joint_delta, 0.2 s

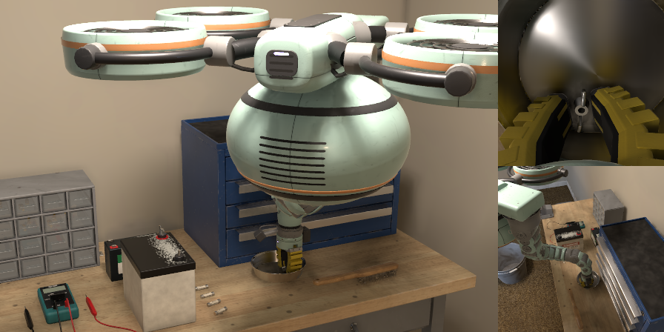R joints -19 -2 -23 23 -46 -29 -118, 429 183 929, 0 0 -100, 70 71 0, 19. Torso joints 852. Camera -1219 -326 1754, 89 34 -30, 35 -93 0

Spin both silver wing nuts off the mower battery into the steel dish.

R500500500500500500500498
